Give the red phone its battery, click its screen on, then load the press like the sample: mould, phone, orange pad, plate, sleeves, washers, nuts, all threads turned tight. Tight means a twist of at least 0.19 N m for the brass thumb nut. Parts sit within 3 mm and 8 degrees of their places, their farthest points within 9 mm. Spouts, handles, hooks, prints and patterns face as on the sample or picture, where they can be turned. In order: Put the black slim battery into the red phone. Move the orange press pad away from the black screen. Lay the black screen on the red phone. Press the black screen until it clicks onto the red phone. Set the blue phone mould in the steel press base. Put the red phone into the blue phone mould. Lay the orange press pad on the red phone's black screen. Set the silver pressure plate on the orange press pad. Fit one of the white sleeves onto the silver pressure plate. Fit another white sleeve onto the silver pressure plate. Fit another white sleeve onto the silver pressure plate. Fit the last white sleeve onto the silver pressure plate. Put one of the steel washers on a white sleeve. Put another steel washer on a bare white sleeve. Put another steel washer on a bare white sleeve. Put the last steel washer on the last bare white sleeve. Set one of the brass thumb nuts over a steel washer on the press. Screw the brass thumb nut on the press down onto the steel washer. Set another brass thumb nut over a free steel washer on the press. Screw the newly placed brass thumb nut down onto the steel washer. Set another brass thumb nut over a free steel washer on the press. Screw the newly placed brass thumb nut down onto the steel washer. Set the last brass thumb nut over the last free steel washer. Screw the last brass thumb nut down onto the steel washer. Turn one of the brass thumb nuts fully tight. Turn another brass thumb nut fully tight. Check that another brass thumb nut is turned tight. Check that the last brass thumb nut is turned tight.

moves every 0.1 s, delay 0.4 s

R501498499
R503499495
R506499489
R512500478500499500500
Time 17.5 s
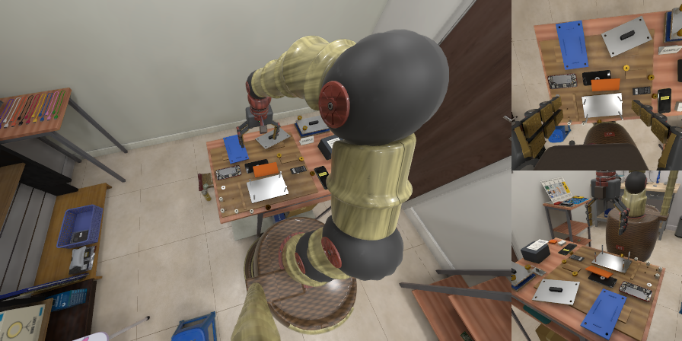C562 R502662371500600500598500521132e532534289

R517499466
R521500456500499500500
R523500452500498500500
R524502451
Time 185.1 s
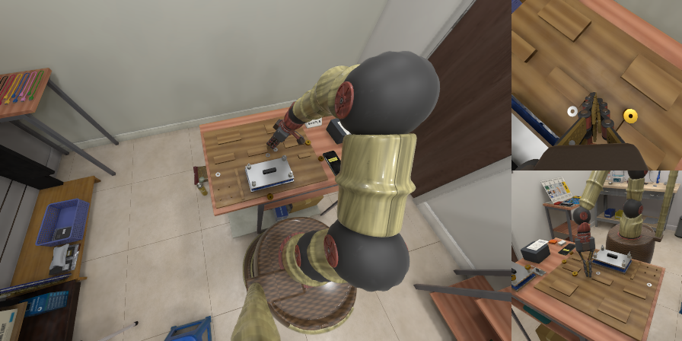C562 R520684383472594519556500583000e542543297

R519500486
R519500486
R519500487
R519500487
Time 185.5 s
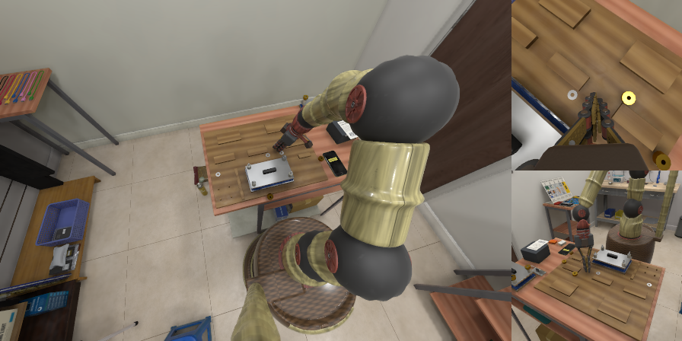C562 R527684379471594519556500583000e545542293

R519500486
R518500486
R517500488
R514500490
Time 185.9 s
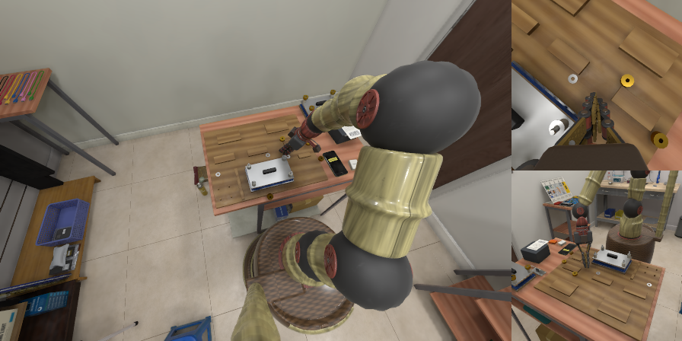C562 R535684373471594520556500583000e547542290

R510500493
R506500495
hold
hold
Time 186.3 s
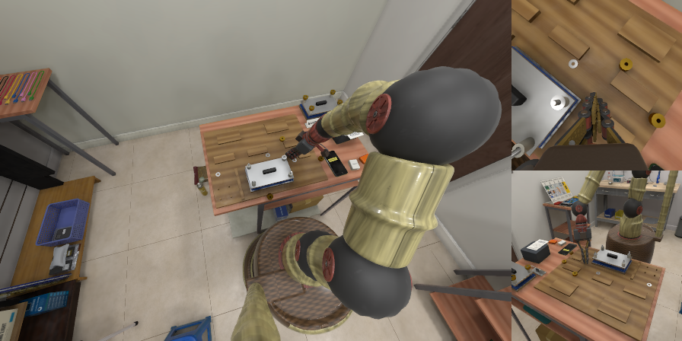C562 R542684369471594520556500583000e549541286

hold
R503500498
R505500496
R510500493
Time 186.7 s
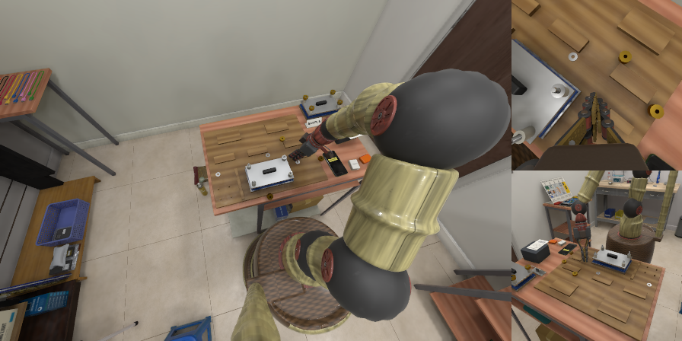C562 R545684367472594519556500583000e550541285

R513500490
R517500487
R519500486
R520500486
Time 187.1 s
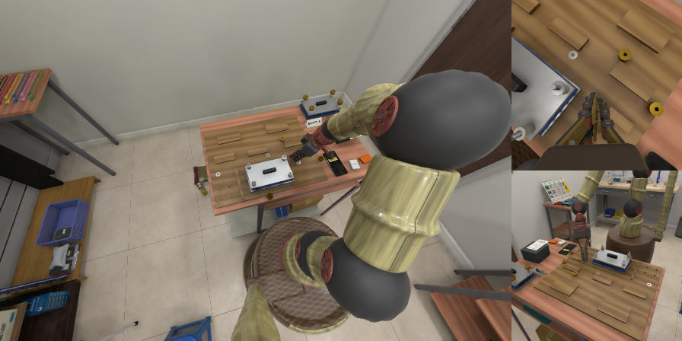C562 R546684366471594519556500583000e550541285

R520500486
R520500486
R520500486
R519500486
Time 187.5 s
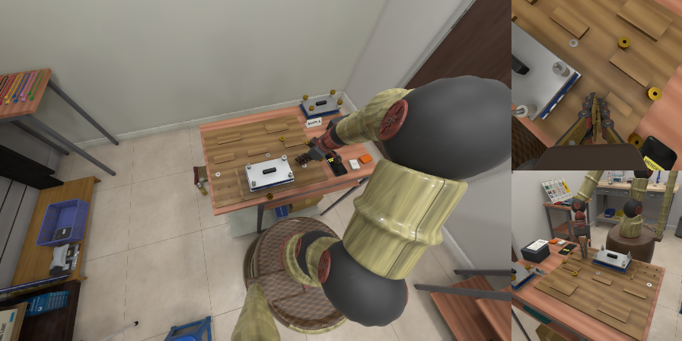C562 R553684361471594519556500583000e551540282

R519500486
R520500485
R520500486
R518500487
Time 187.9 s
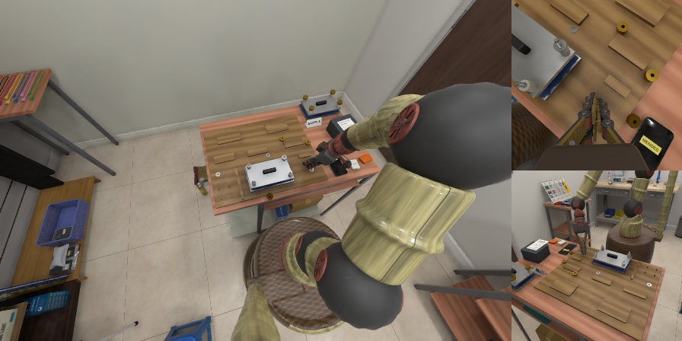C562 R561684355471594519556500583000e553540279

R515500489
R511500491
R507500494
hold
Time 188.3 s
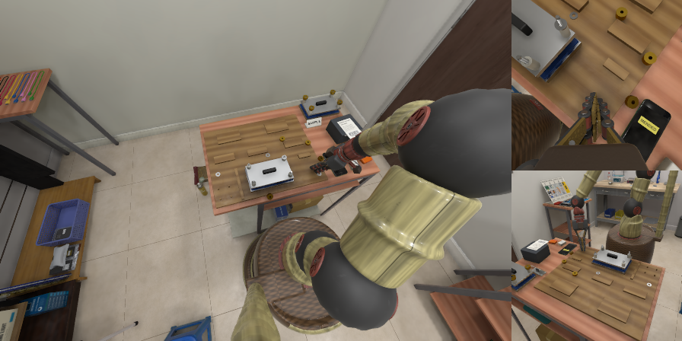C562 R569684350471594519556500583000e555540277

hold
hold
hold
R501500499
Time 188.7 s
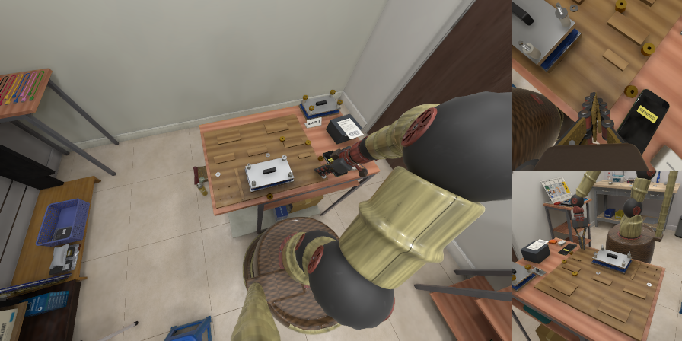C562 R573684347471594519556500583000e556540276

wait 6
R500500500500501500500
R499500501
R500500502500502500500
R500500502500504500500
R500500503501504500500
R500500502501503500500
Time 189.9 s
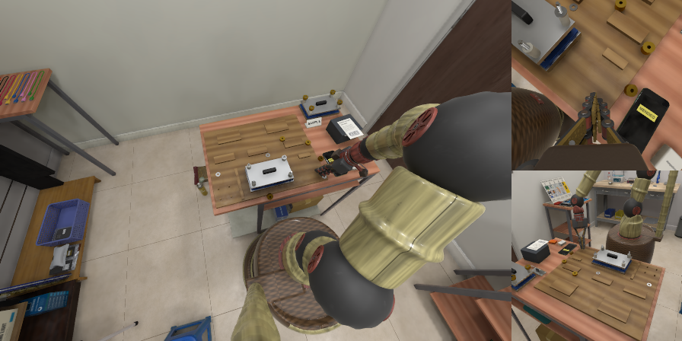C562 R573684347472594519556500583000e556540276

R502500501
R504500499
R507500497
R508500494
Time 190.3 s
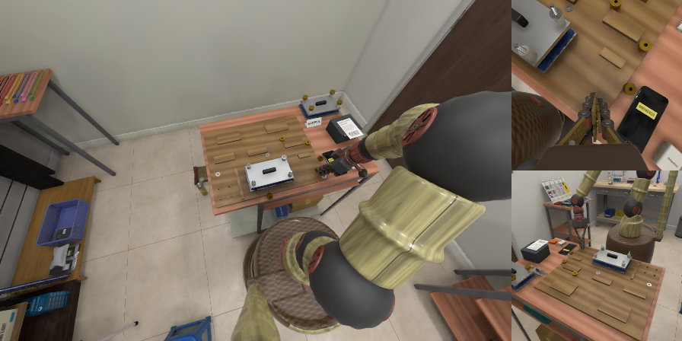C562 R573684348472594520560500580000e555540277

R507500494
R506500495
hold
R502500498
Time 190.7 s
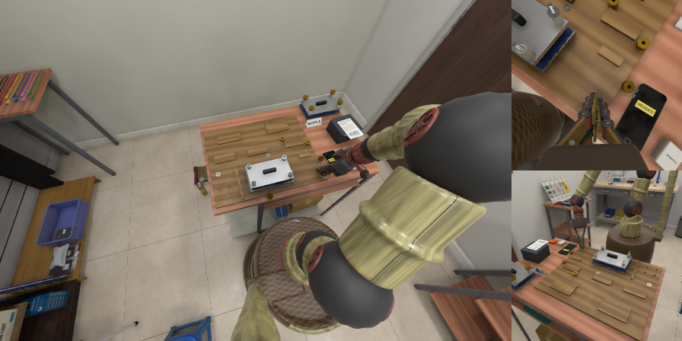C562 R575684347473594521561500580000e556540276

hold
R500500499
hold
R499499500
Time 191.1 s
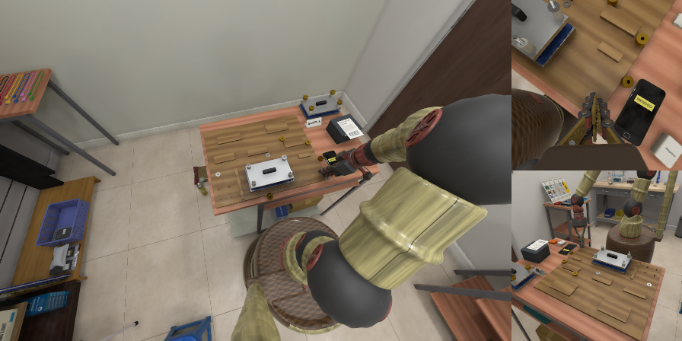C562 R577684346472594521561500580000e556540275

R498497500500500500528
R499493500
R501490499499498499500
R504492496497491495500
R507495494495483492500
R509497493494477488500
R510497492494473486500
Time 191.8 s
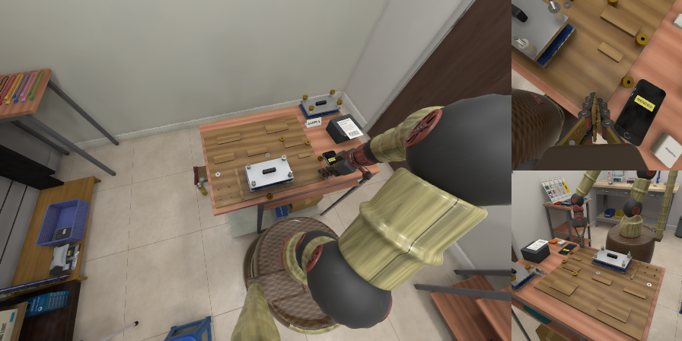C562 R576683346472594521561500580000e556540275

R511497492495472485500
R511497492497474485500
R508499494498481489500
R504500496499488493500
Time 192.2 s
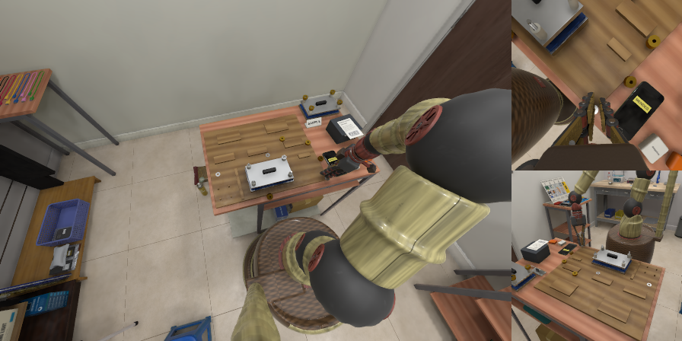C562 R579681344479597510543500590013e555539276

R502500498500494497500
hold
hold
hold
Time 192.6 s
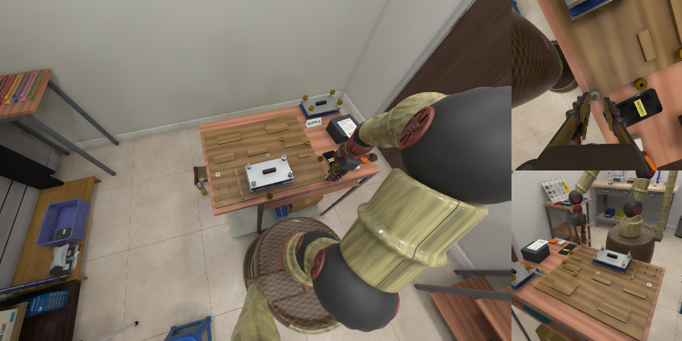C562 R583681341497600501508500600028e552538275

hold
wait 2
R499501498500502500500
R499503498500504500500
R499506498500505500500
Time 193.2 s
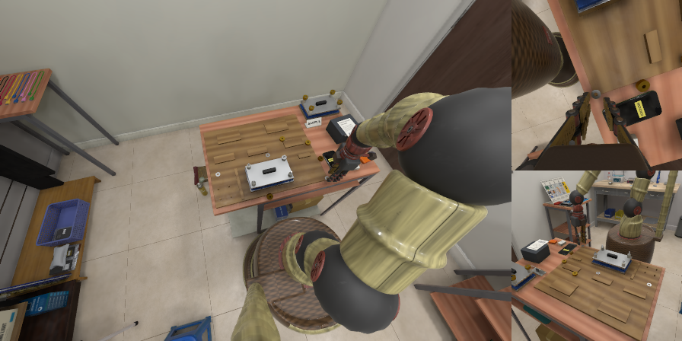C562 R584681341500600500503500600028e552538274

R500507498500505500500
R500507498
R500505499
R500502499
hold
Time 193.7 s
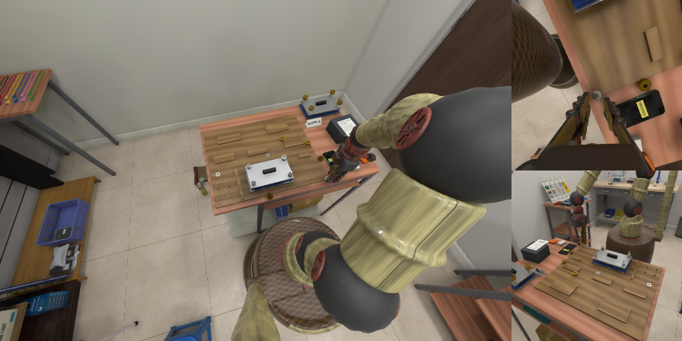C562 R584683340500600500508500600028e552538275

hold
R500499499500500499490
hold
R499498499500500500500
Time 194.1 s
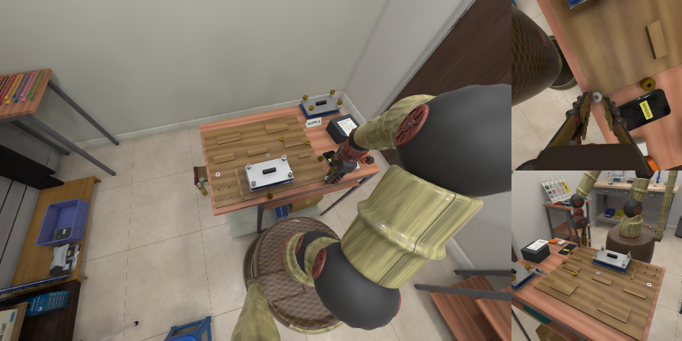C562 R584685340499600500510500599028e553539277

hold
hold
R500499499
hold
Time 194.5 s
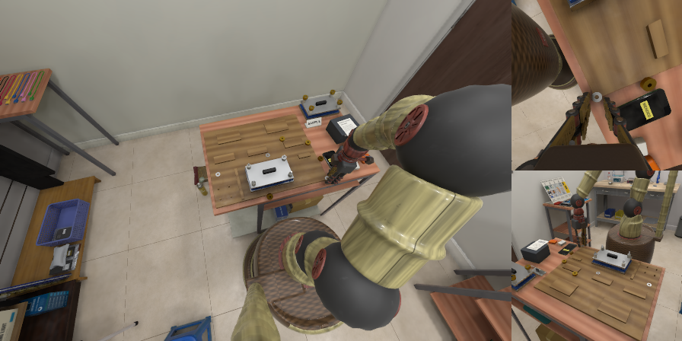C562 R584686340500600500510500599028e553539277

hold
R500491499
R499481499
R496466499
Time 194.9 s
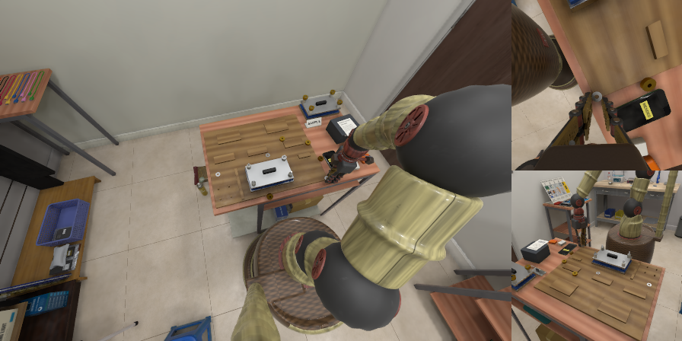C562 R584685340500600500510500599020e553539277

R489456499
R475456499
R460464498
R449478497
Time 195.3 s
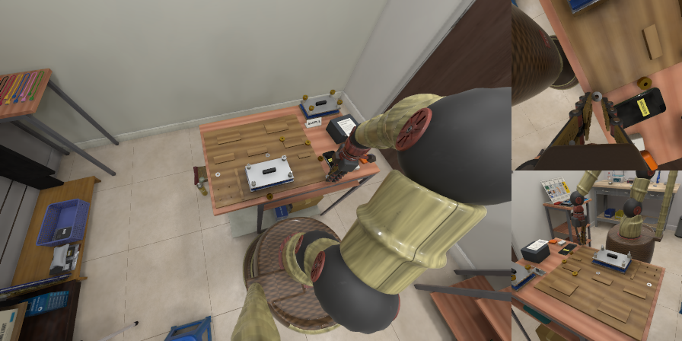C562 R583681340500600500510500599020e552538274

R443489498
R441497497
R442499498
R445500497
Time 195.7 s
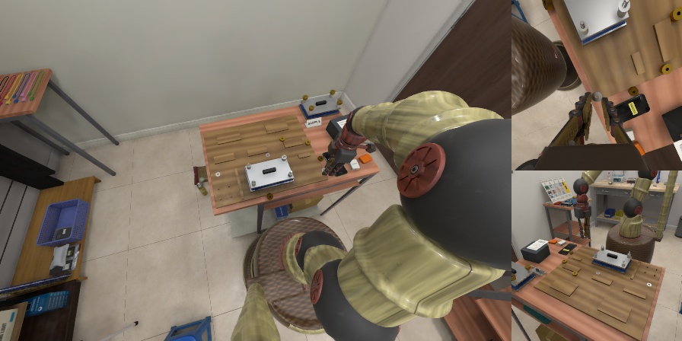C562 R572665340501600500510500599020e545534262

R451500497
R465501497
R480503498
R492502499
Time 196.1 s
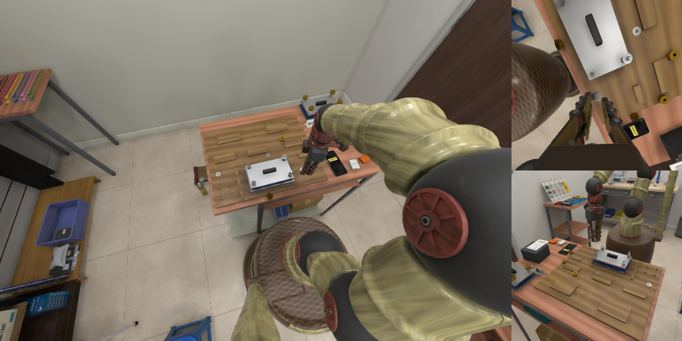C562 R548663339501600500510500599020e543533255

hold
hold
R501499499
hold
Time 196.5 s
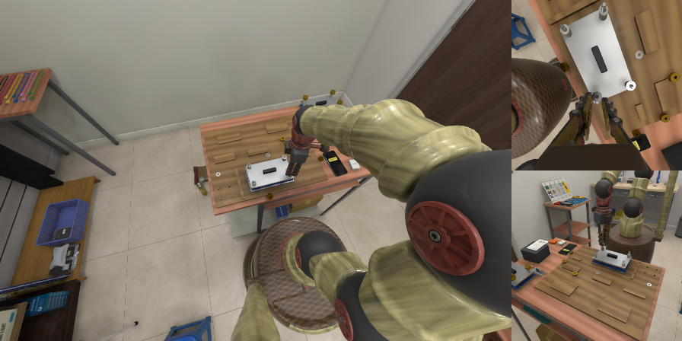C562 R535664339501600500510500599020e544533255

hold
hold
hold
hold
R503499499
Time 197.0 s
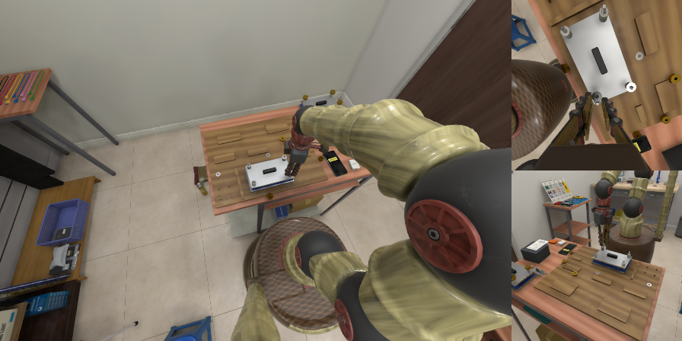C562 R535665339500600500510500599020e543533255

R506499499500500499500
R509500498500500498500
R511500498500500497500
R510501499
R506501499
R503501499500500499500
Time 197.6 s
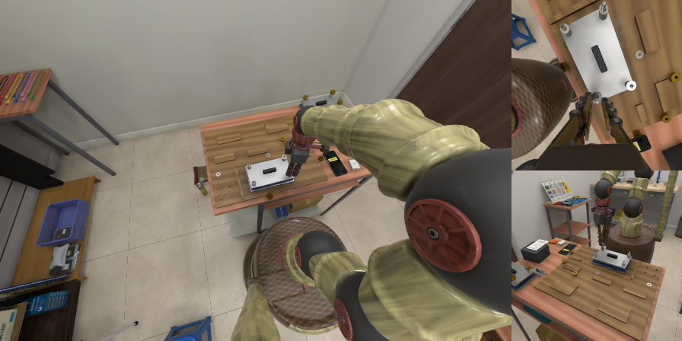C562 R536665339501600500510500599020e543533255

R502501499
R501501499
R501502499
R501504499
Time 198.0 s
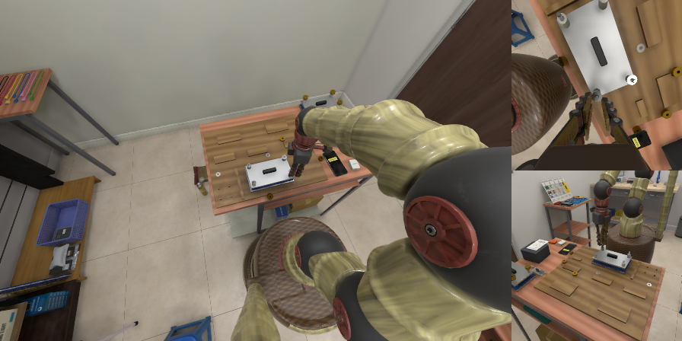C562 R539666338503600500510500599020e543533255

R501506499
R500506499
R500505499500500500507
hold
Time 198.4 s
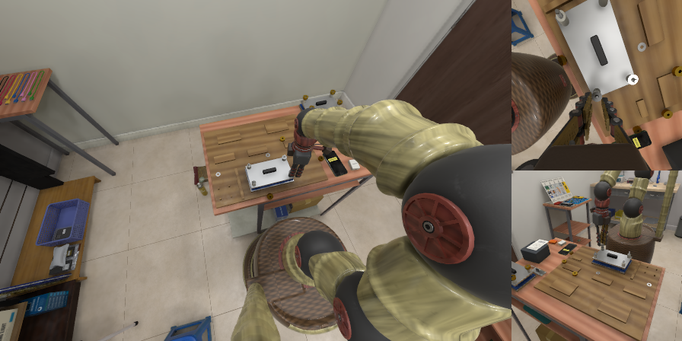C562 R540667338504600500510500599020e543534256

hold
hold
hold
hold
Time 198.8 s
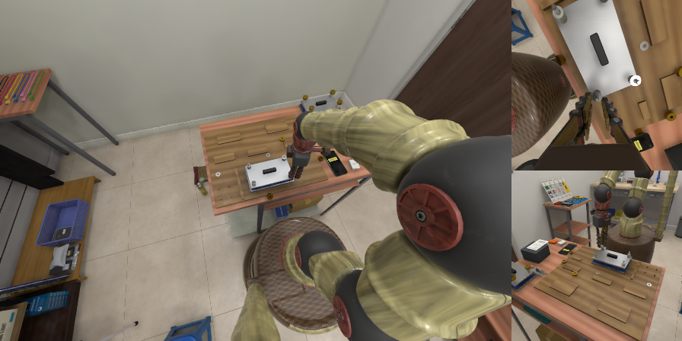C562 R539670338504600500510500599020e543534258

R501491500
R500483501500500501540
R497478504501499501540
R492479509500498502540
R482488521500496504540
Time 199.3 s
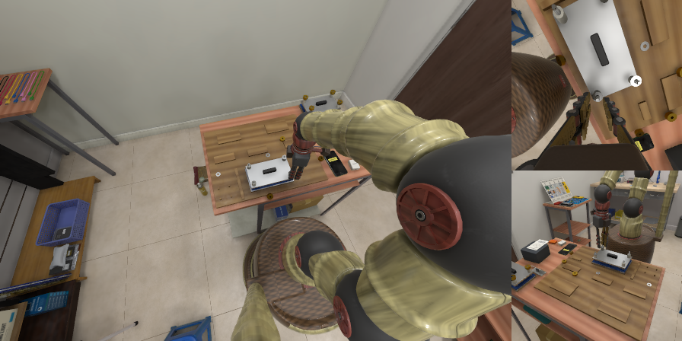C562 R539670338504600500510500599027e543534258

R473499533500494506540
R467506541500492507539
R464506544500491507500
R463506544501491508500
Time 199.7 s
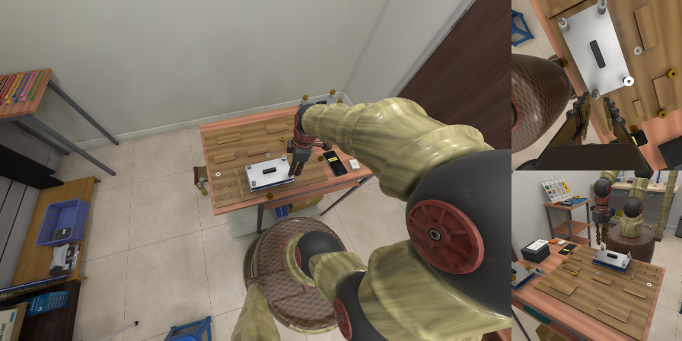C562 R538662340503600500509500600027e543533255

R463506544501492509500
R463508543501492509500
R465512542500492508500
R472524534500493506500
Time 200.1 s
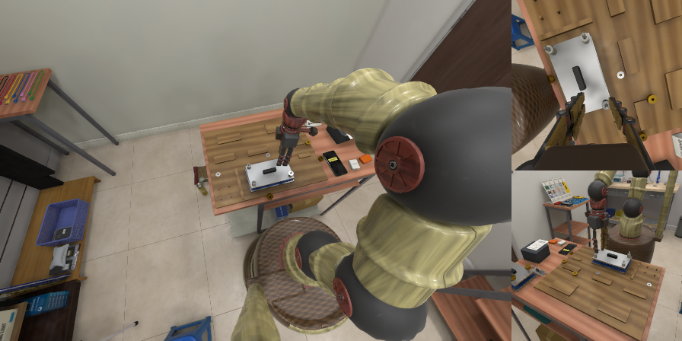C562 R525663355494600499498501600055e541534272

R480534524501495505500
R490532512
R497521503501499502500
R501510499
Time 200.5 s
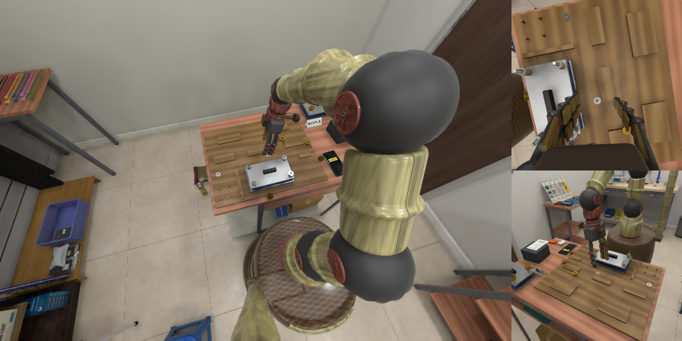C562 R509668373484599497487501599070e537539291

hold
hold
hold
hold
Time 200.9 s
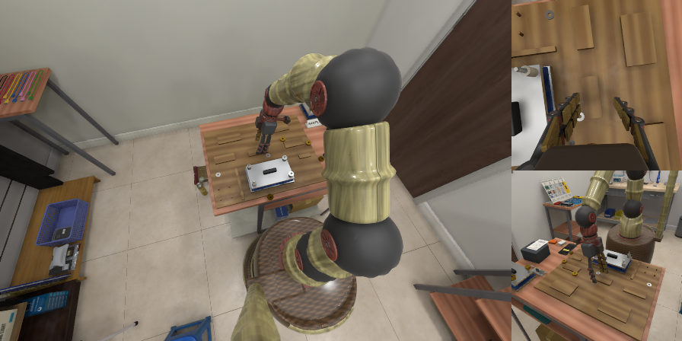C562 R504680379480598496482501598070e534545302

hold
hold
R502498500
hold
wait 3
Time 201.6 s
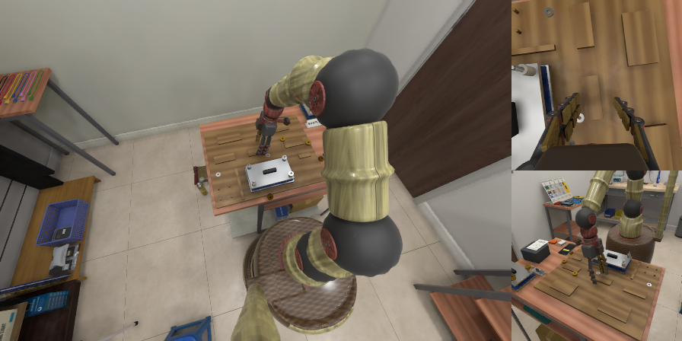C562 R504681380480598496482500598070e534546303

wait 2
R501500499
R501502498
R500504498500499500500
R500505498500498500500
R501505498
R502503498
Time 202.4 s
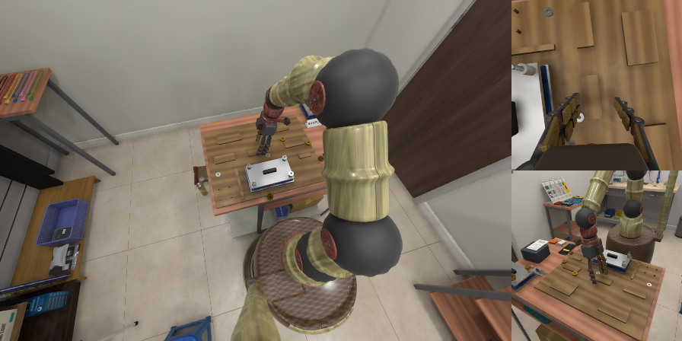C562 R504681380480598496482500598070e534546304

R503501499
R505499500
R510499501
R515499502
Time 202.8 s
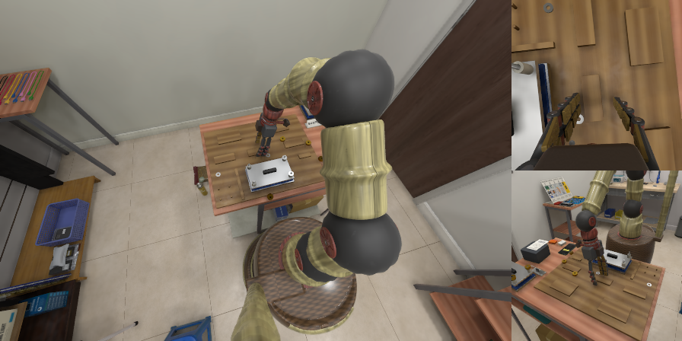C562 R504684379480598496480500598070e534547305

R519499503
R521499503
R522499503
R521499503
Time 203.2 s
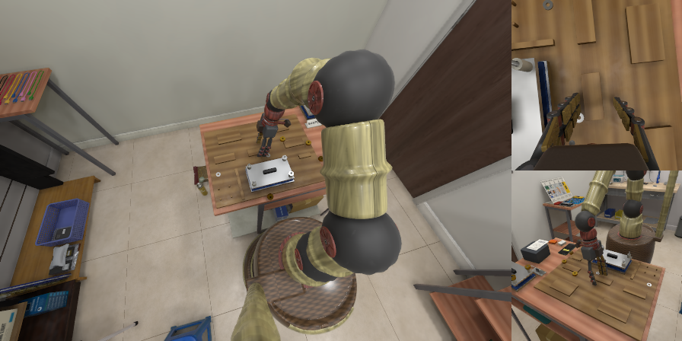C562 R506684380480598496480500598070e535547305

R519499503501500500500
R516499502
R512499501
R508500501
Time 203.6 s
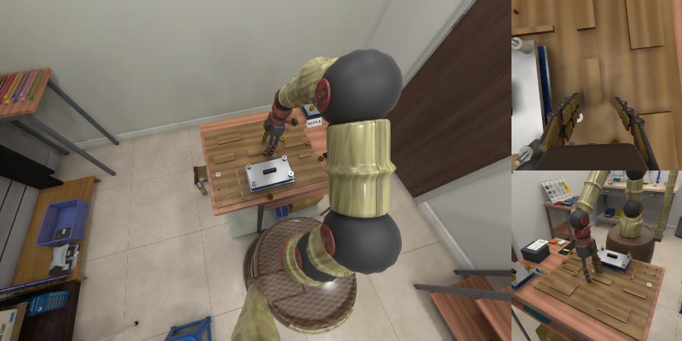C562 R513684381479598495480500598070e538547306

hold
hold
hold
R500498499
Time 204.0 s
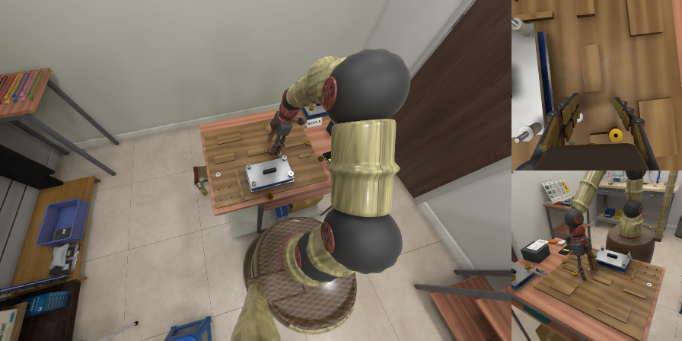C562 R520684382479598496480500598070e540547306

R499497499500500500460
R499494499500502500460
R501492498501506500460
R503494496501515499500
R504497495500524499500
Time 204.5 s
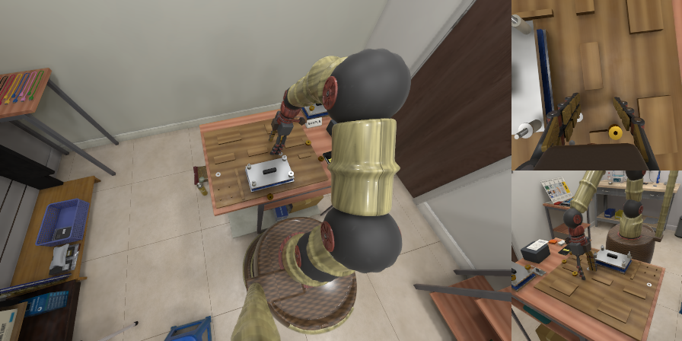C562 R520684383480598496480500598070e540547306

R504498495500530499460
R504498495500531499460
R504498495500530499460
R504499495499529499460
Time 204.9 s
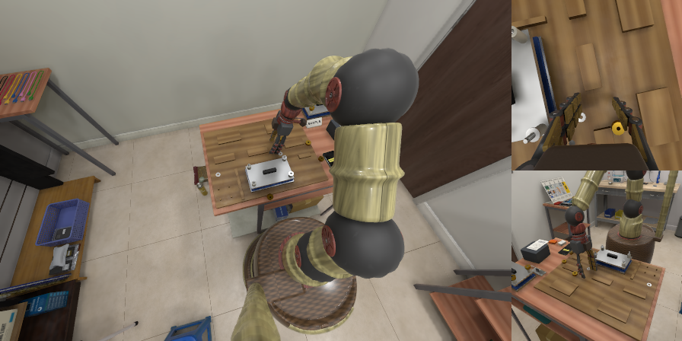C562 R521682382480598499495500600061e540546303

R503500496499522499500
R502501498500513499500
R501501499
R500499499500502500500
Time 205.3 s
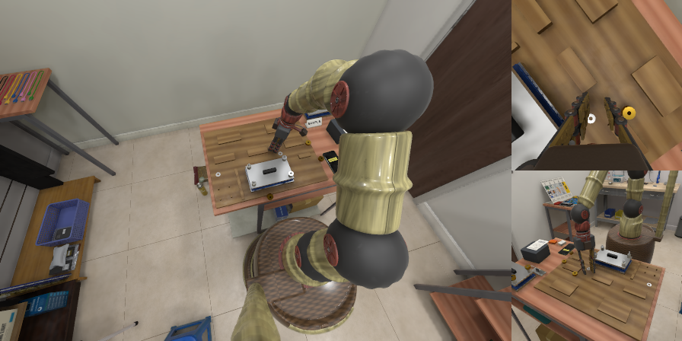C562 R522682380483598507538500592029e540543298

hold
hold
R501501499
R501503499
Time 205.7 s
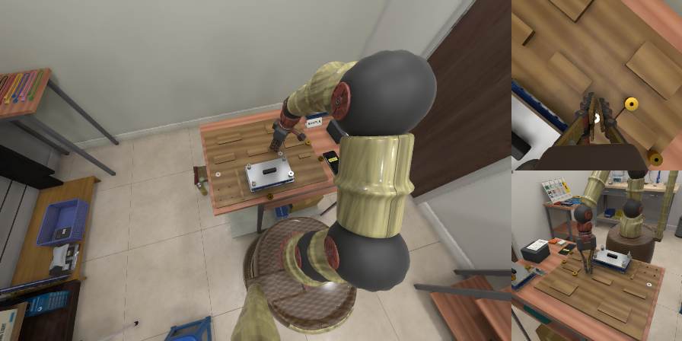C562 R523683380485598510553500585001e540543297

R501504499
R501502499
R502501498
R504500497
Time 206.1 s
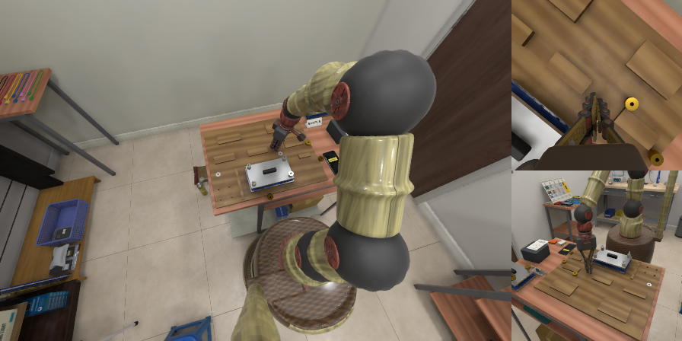C562 R523683379485598510554500584000e540543297

R509500494
R513500491
R517500488
R518500487
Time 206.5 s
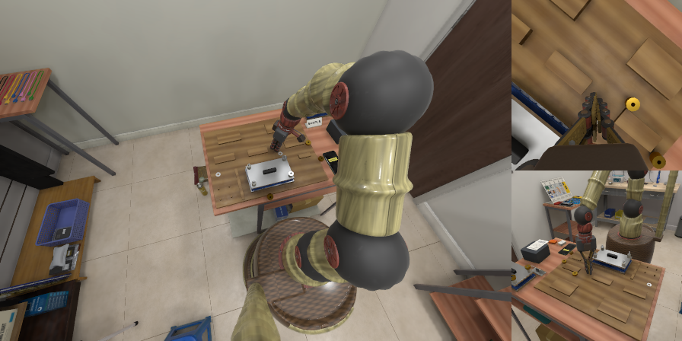C562 R523685379485598510554500584000e540543298

R519500487
R519500487
R519500487
R519500486
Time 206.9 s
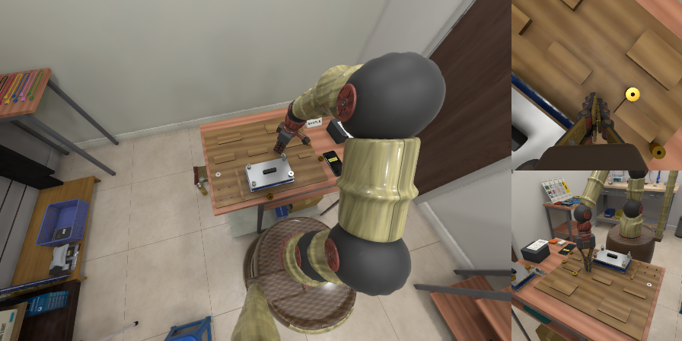C562 R528684376485598510554500584000e542542296

R519500487
R518500487
R518500487
R518500487
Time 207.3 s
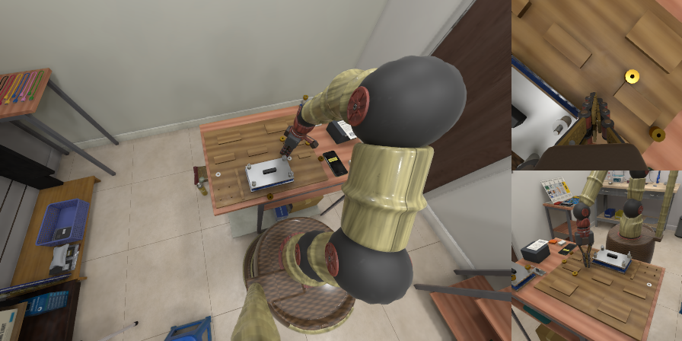C562 R536684371485598510554500584000e544541292

R517500488
R515500490
R511500493
R506500495
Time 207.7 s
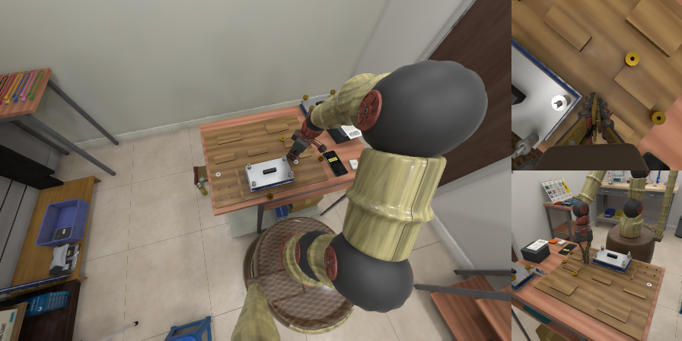C562 R543684367485598510554500584000e546540288

R503500497
hold
hold
R502500498
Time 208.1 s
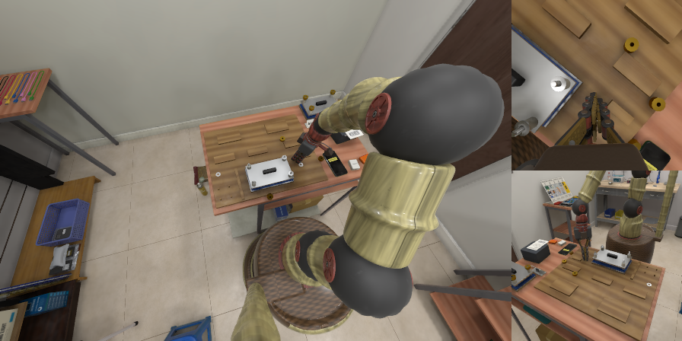C562 R548685363485598510554500584000e548540286

R505500496
R510500493
R514500490
R517500488
R519500487
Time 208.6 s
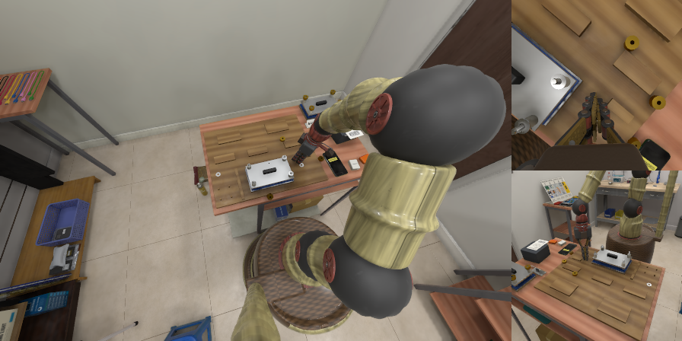C562 R548685363485598510554500584000e548540286

R520500487
R520500487
R520500487
R520500487
